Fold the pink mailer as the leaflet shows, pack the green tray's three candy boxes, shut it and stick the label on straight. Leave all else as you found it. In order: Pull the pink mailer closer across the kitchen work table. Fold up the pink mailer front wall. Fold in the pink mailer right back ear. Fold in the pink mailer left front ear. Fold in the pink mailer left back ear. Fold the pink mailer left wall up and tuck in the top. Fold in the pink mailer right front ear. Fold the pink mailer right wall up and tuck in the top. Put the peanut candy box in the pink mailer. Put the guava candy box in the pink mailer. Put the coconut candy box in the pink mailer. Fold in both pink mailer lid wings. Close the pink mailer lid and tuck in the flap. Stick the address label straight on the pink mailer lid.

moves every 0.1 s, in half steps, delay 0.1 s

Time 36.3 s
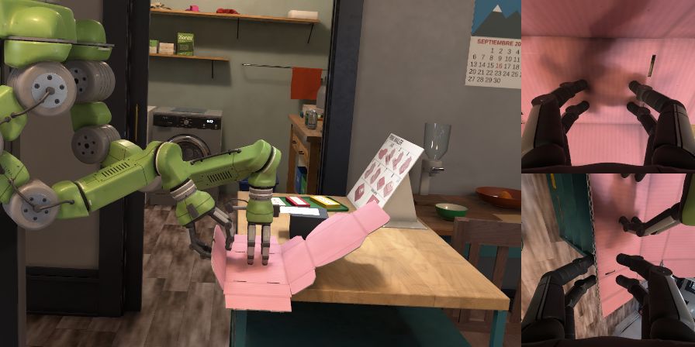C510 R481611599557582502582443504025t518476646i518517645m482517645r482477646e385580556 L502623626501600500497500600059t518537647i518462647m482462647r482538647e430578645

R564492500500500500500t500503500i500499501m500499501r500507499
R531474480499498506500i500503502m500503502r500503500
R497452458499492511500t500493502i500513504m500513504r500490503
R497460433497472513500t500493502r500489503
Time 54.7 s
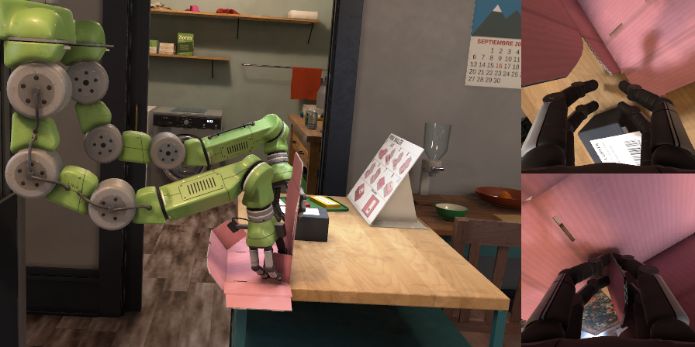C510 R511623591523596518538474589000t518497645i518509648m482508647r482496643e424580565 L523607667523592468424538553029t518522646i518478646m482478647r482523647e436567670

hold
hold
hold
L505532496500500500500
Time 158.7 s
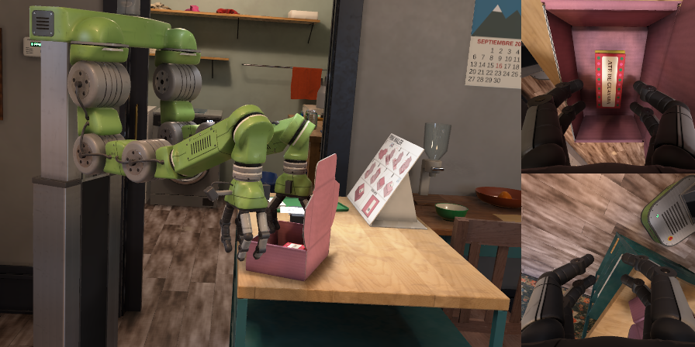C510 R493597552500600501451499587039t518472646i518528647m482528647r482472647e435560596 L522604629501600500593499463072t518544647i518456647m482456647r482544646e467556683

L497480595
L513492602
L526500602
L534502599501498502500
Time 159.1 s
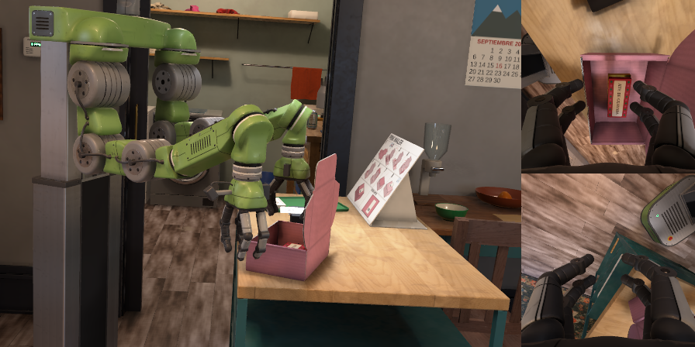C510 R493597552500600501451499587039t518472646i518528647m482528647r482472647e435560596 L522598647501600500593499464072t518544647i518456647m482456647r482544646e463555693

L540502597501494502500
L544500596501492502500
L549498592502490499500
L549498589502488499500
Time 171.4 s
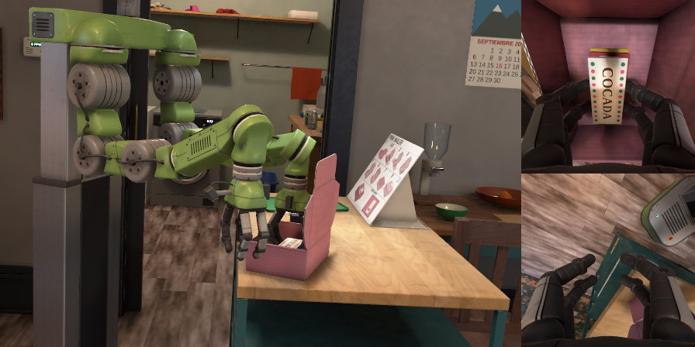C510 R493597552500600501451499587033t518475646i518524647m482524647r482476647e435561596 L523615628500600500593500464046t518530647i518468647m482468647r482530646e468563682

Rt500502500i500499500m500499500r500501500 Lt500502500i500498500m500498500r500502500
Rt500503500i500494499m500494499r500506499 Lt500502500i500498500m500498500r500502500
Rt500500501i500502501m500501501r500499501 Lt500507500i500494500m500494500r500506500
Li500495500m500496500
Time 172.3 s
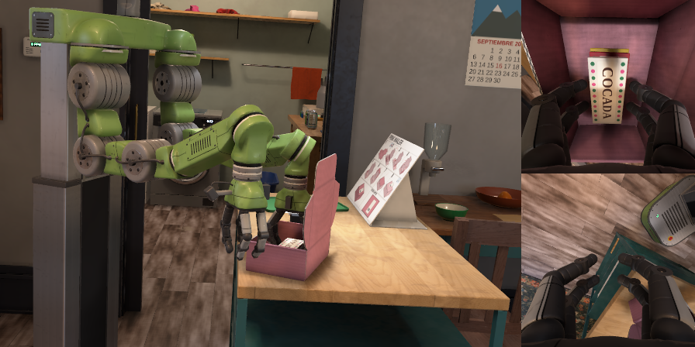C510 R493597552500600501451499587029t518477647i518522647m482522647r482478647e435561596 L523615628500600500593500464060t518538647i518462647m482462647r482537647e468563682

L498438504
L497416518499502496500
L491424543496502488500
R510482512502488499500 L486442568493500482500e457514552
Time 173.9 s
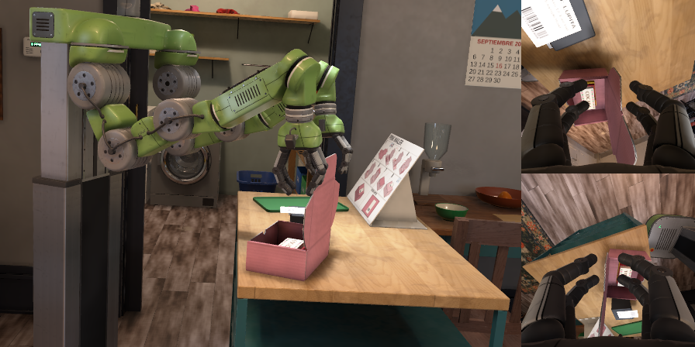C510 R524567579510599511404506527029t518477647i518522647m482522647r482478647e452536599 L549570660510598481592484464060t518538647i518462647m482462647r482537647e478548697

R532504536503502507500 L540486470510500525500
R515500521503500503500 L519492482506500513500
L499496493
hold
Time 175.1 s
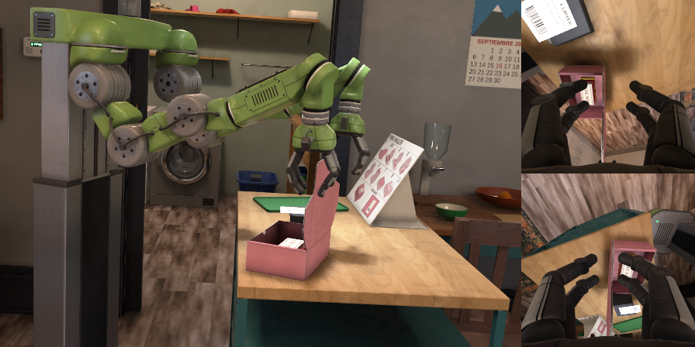C510 R530568585505599513404502527029t518477647i518522647m482522647r482478647e458533601 L556568655496599486593499464060t518538647i518462647m482462647r482537647e491533692

Rt500501500m500499500r500501500 L498500501t500499500m500501500r500499500
R497504503500504503500t500503499i500496499m500496499r500504499 L497504500t500494500i500506500m500506500r500494500
R495510504500506503500t500506498i500491497m500491497r500509497 L494508502501500502500t500488500i500512500m500512500r500488500
R494512505501506502500t500501500i500499500m500499500r500500501 L491510502t500488500i500512500m500512500r500488500
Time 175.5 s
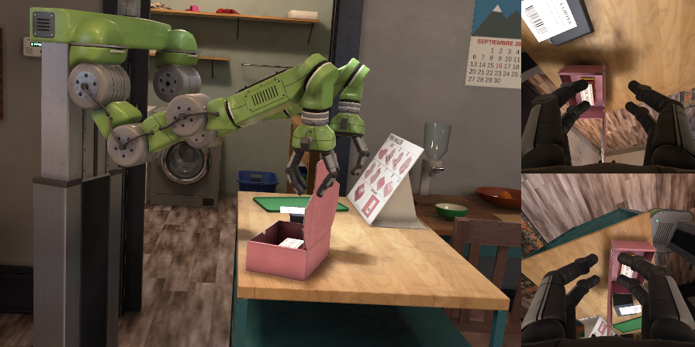C510 R530569585504599513404500529025t518479646i518520646m482520646r482480646e458533602 L556569655496599486593499464054t518534647i518465647m482465647r482534647e491534692

R492510506500506500500m500503501r500497501 L491510502501498502500t500489500i500512500m500511500r500489500
R492508506498508501500 L491510502t500496499i500506499m500506499r500494499
R492510506500508503500i500502501 L491512502t500498500i500502500m500502500r500498500
R494514505t500499500 L493516501501500502500t500498499i500503499m500504499r500497499
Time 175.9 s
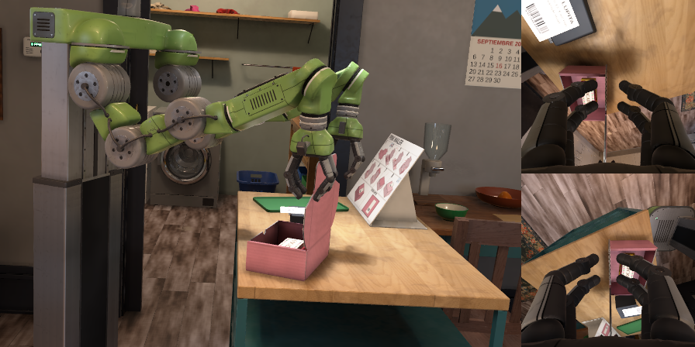C510 R529572586504599513406500534025t518480646i518520646m482521646r482479647e457535602 L554572655495599487593500464030t518523646i518477646m482477647r482523646e490535692

R497520505 L494520499t500493499i500509498m500509498r500491498
R498526504500502500500 L496524498t500499500i500502500m500502500r500498500
R498528504 L496526498t500496499i500507498m500507498r500494498
R498526507 L495528497t500503501i500497501m500496501r500504501
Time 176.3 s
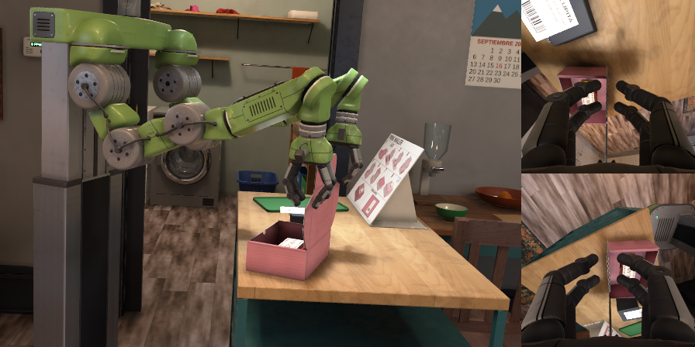C510 R529577587504599513407499536026t518479646i518521647m482521646r482479647e457539603 L554576655494599488593501464021t518519646i518482646m482482646r482518645e490538691

R498526507 L495528497t500502501
R498516504 L496516498
Lr500502501
hold
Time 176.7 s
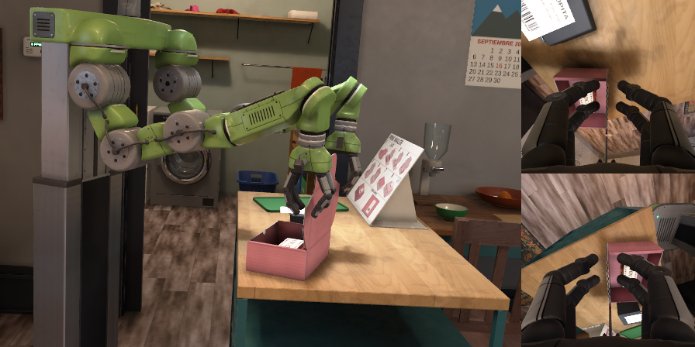C510 R529581588504599513407499536026t518479646i518521647m482521646r482479647e457543603 L554581654494599488593501464025t518521647i518480646m482479646r482521646e490543691

Li500499500
hold
hold
R496496501 L497496503
R494496502 L495496504
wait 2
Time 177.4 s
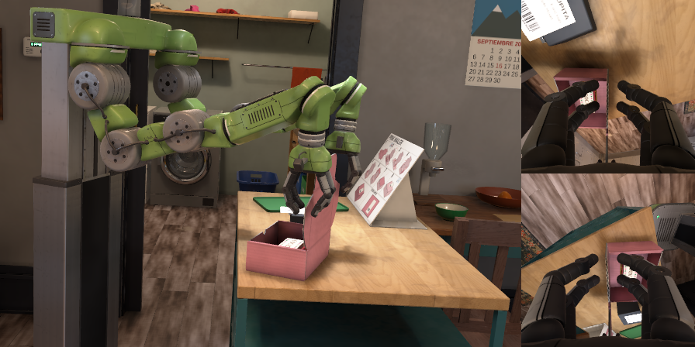C510 R528581588504599513407499536026t518479646i518521647m482521646r482479647e456543603 L553581654494599488593501464026t518521647i518479646m482479646r482521647e489543691

hold
Rt500504500i500495500m500495500r500505500 Lt500495500i500504500m500505500r500495500
hold
Rt500504500i500495500m500495500r500505500 Lt500495500i500504500m500505500r500495500
Rt500504500i500494500m500495500r500505500 Lt500495500i500504500m500505500r500495500
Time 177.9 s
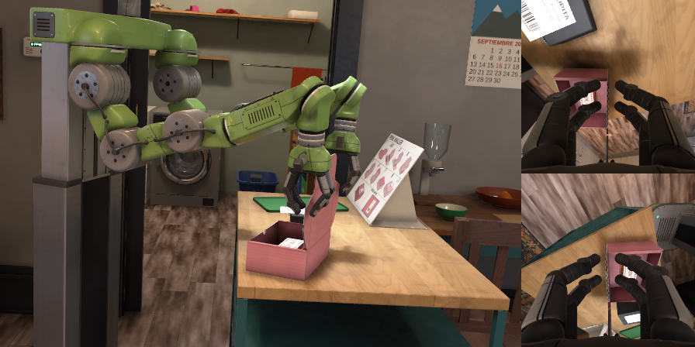C510 R528581588504599513407499536019t518482646i518517647m482517647r482482647e456543603 L553581654494599488593501464019t518517647i518482646m482483647r482518647e489543691

Rt500504500i500495500m500495500r500505500 Lt500495500i500504500m500505500r500495500
Rt500504500i500494500m500495500r500505500 Lt500495500i500504500m500505500r500495500
Rt500504500i500494500m500495500r500505500 Lt500495500i500505500m500505500r500495500
Rt500504500i500494500m500495500r500505500 Lt500495500i500505500m500505500r500495500
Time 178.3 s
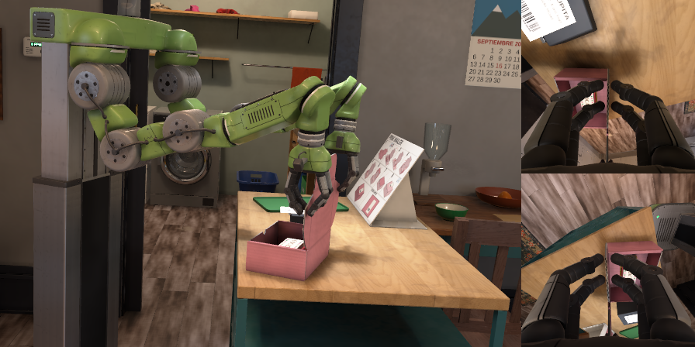C510 R528581588504599513407499536008t518487646i518511647m482512647r482488647e456543603 L553581654494599488593501464008t518510647i518486646m482488647r482512647e489543691

Rt500504500i500494500m500495500r500505500 Lt500495500i500505500m500505500r500494500
Rt500504500m500495500r500505500 Lt500496500i500505500m500505500r500494500
Rt500501500i500497499m500498499r500503499 Lt500499500i500501500m500502500r500498500
Rt500504498i500492496m500493496r500507496 Lt500496498i500506498m500507497r500494497
Rt500507496i500487493m500488494r500512494 Lt500492496i500510495m500512494r500489494
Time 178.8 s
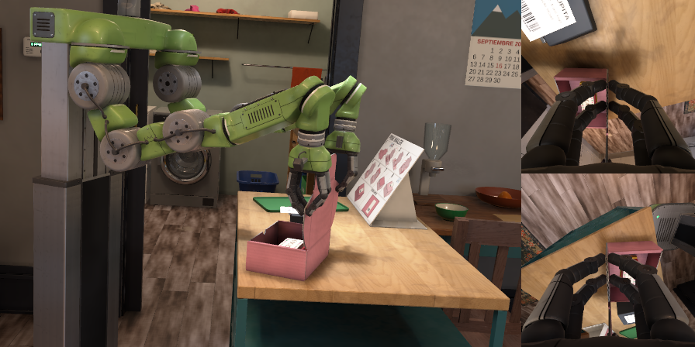C510 R528581588504599513407499536000t518490647i518507648m482508647r482492648e456543603 L553581654494599487593501464000t518507648i518490647m482491648r482508648e489543691

Rt500509496i500486493m500487494r500514494 Lt500490495i500514494m500515493r500486493
Rt500508496r500513494 Li500513494m500514493
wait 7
R489496506500520500500 L490496503499478498500
R483496511500542500500 L483496504499456498500
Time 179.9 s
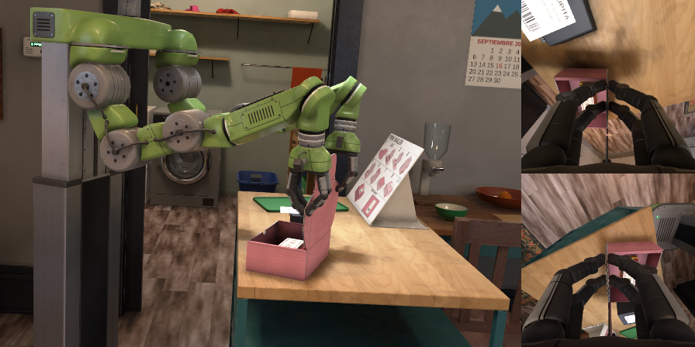C510 R528581588504599513407499536000t518491646i518505647m482507646r482493646e456543603 L553581654494599488593501464000t518506647i518491646m482493647r482507647e489543691

R480498514499552498500 L477498503500448500500
R480498514499552498500 L476498502500448500500
R484498515502552499500 L477498500500448500500
R487498516502552499500 L480498498500448500500
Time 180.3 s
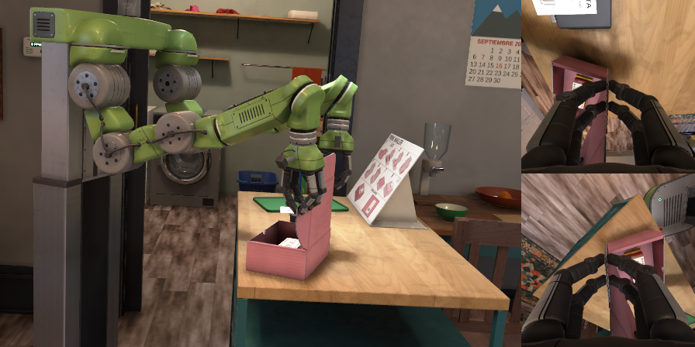C510 R525581589508599510424500565000t519490646i518505646m482507646r482493646e450544606 L550581655499599486600500498000t518506647i518492646m482492647r482506647e483544693

R490500516500552500500i500489494m500489495 L481500495500446500500
R489500519500552500500 L479500494500446500500
R489498519500552500500e492498509 L479498494499448498500e480514498
R488498520500552497500 L478498492499448498500
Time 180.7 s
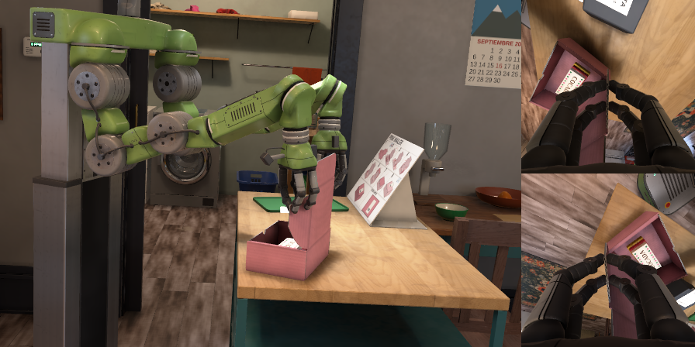C510 R523581592512599506453500588000t518490646i518504646m482507646r482493646e446545609 L547581654505599487593500536000t518506647i518492646m482492647r482506647e478545694

R489500522500552497500 L478500492496448498500
R492500522499552496500 L478500489496448498500
R492500522501552494500e493504511 L478500489497448497500e490538490
R492500522501552494500 L480502488496448495500e493546488
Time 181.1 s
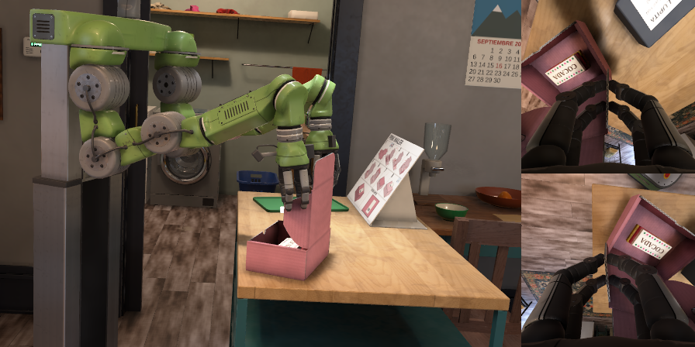C510 R522581596516599501489501599000t518490646i518504646m482507646r482493646e441546613 L543581653511599489574499568000t518506647i518492646m482492647r482507647e472547694

R492502522501552492500 L480504488495448494500e485536491
R493504523500552490500 L480504488493448495500e482526494
R492504522500548487500e498520510 L478504489492452491500e479526496
R488506520500542484500 L477506490490458488500
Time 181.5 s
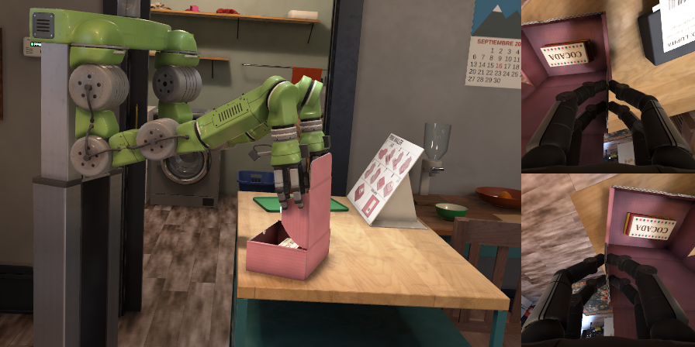C510 R520581600520598494527500596000t518490646i518505646m482507646r482493646e438551616 L539581651519598491543500590000t518506647i518492646m482492647r482507647e469555693

R475516520495526471500 L467516501485472476500
R461526521487510462500e454550514 L456524510483490463500e425600538
R454534519484500454500 L451534516484500454500
R455540518480496450500 L456540515484502451500
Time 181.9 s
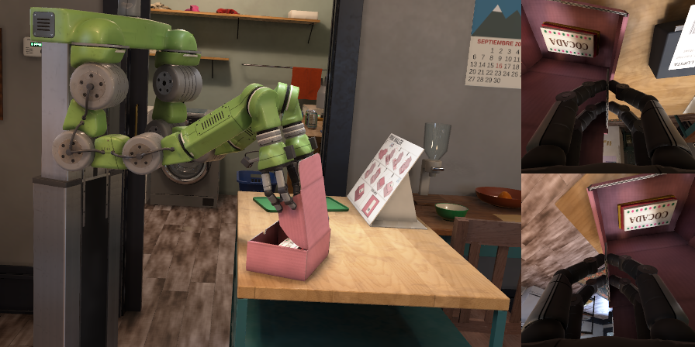C510 R517584603535592485546497589000t518491646i518505646m482507646r482493646e426562620 L534584650537592488523504597000t518506647i518492646m482493647r482507647e458568697

R457546514478496451500 L461546516485504450500
R465548511479496452500 L467548514484506449500
R469552510477494452500 L470552514486506447500
R471550508476494455500 L473552514488504450500
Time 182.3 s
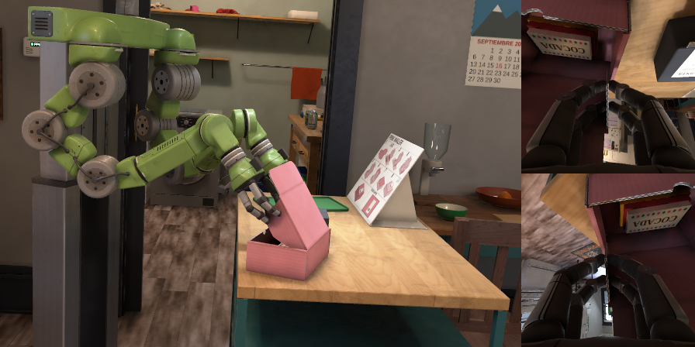C510 R509592606565571474543493590000t518491646i518505646m482507646r482492646e398579623 L526592653566571477527507596000t518506647i518492646m482493646r482507647e437587713

R481534505485496469500 L482534509494504467500
R493514503
Ri500490495 L498504501499502496500
hold
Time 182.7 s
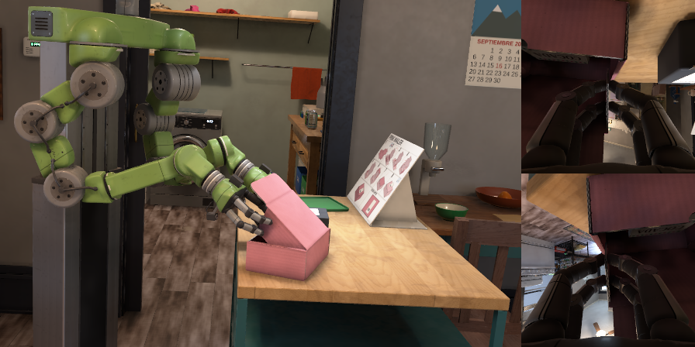C510 R505598607580552470539494592000t518491646i518505646m482507646r482492646e381585622 L523598655580552471530506595000t518506647i518492646m482493647r482507647e424592726

hold
Lt500493497i500509496m500511495r500490495
Lt500497499i500504499m500504499r500496499
Lt500501500i500499500m500499500r500501500
Lt500501500i500499500m500499500r500501500
Lt500501500i500498500m500498500r500501500
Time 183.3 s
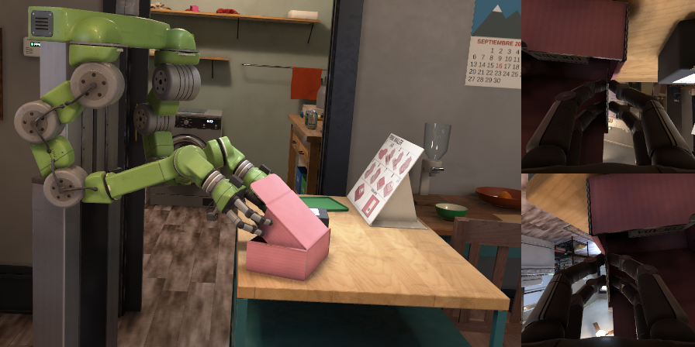C510 R505598607580552470539494592000t518491646i518505646m482507646r482492646e381585622 L523598655581551471531506595000t518507647i518491647m482492647r482508647e424592726

Lt500502500i500498500m500498500r500502500
Lt500505500i500495500m500495500r500505500
Lt500512499i500490500m500490500r500511499
Lt500518498i500485500m500486499r500514499
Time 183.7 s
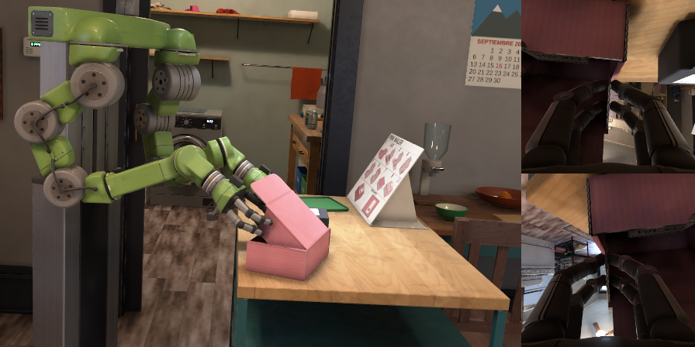C510 R505598607580552470539494592000t518491646i518505646m482507646r482492646e381585622 L523598655581551471531506595007t518511647i518488646m482489647r482511647e424592726

Lt500520498i500482500m500483500r500517500
Lt500516500i500481500m500482500r500518500
L498498501i500488500
Lt500503501i500494500
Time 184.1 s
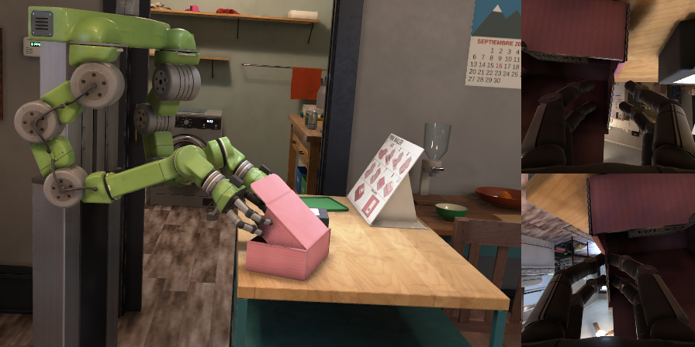C510 R505598607580552470539494592000t518491646i518505646m482507646r482493646e381585622 L523598655581551471531506595048t518533646i518469647m482471647r482529647e424593726

hold
hold
hold
L495498504
L475484520501498504500
